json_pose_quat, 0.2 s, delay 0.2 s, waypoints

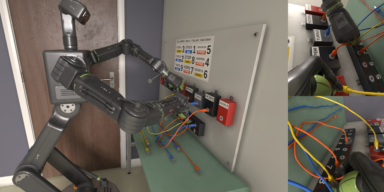R 624 -143 108, 66 1 -75, -2 100 0, 0, tips 18 35 125, 16 56 126, 7 45 63, -10 43 56, -22 42 51. L 630 -5 234, 60 26 -76, -34 94 5, 0, tips 9 -47 120, 20 -34 119, 7 -45 63, -10 -43 56, -22 -42 51. Base. Camera 176 -890 497, 23 93 -29, 97 -24 2
{"right": {"position": [0.624, -0.143, 0.108], "rotation": [0.354, -0.009, 0.935, 0.003], "gripper": 0.000, "thumb": [0.018, 0.035, 0.125], "index": [0.016, 0.056, 0.126], "middle": [0.007, 0.045, 0.063], "ring": [-0.010, 0.043, 0.056], "little": [-0.022, 0.042, 0.051]}, "left": {"position": [0.630, -0.005, 0.234], "rotation": [0.338, -0.151, 0.925, 0.085], "gripper": 0.000, "thumb": [0.009, -0.047, 0.120], "index": [0.020, -0.034, 0.119], "middle": [0.007, -0.045, 0.063], "ring": [-0.010, -0.043, 0.056], "little": [-0.022, -0.042, 0.051]}, "base": [0.000, 0.000, 0.000]}

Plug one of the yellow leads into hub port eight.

{"right": {"position": [0.632, -0.146, 0.109], "rotation": [0.356, -0.008, 0.935, 0.001], "thumb": [0.019, 0.063, 0.113], "index": [0.022, 0.029, 0.112], "middle": [0.007, 0.045, 0.064], "little": [-0.022, 0.042, 0.052]}, "left": {"position": [0.634, -0.001, 0.231], "rotation": [0.342, -0.153, 0.923, 0.085], "thumb": [0.015, -0.043, 0.122], "index": [0.019, -0.040, 0.122], "middle": [0.007, -0.043, 0.069], "ring": [-0.010, -0.041, 0.061], "little": [-0.021, -0.040, 0.055]}}
